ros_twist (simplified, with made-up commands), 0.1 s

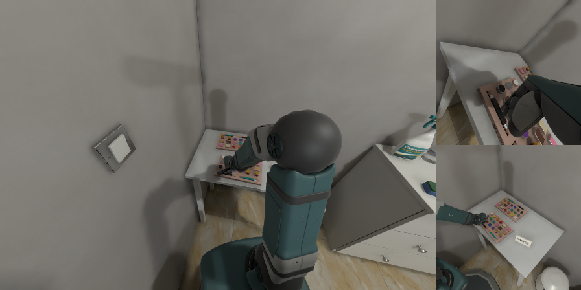R 492 33 39, 0 0 -100, 100 4 0, 0, tips 21 44 80, 17 49 125, 7 43 75. Base. Camera 21 161 686, 72 -11 -68, -15 -99 0

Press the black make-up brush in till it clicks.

twist: {linear: {x: 0.005, y: 0.002, z: -0.100}, angular: {x: 0.00, y: 0.00, z: 0.00}}
gripper: {position: 0.000}
thumb: {thumb_x: 0.000, thumb_y: 0.000, thumb_z: 0.000}
index: {index_x: 0.000, index_y: 0.000, index_z: 0.000}
middle: {middle_x: 0.000, middle_y: 0.000, middle_z: 0.000}
cmd_vel: {linear: {x: 0.000, y: 0.000}, angular: {z: 0.00}}
